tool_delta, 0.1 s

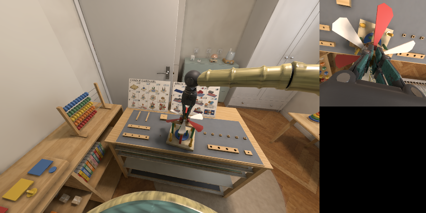R 169 454 517, -1 100 -2, 95 0 -31, 9. Base. Camera 701, 0 61 79, 100 0 0

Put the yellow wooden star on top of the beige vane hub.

R500500500500500500515 B500500500
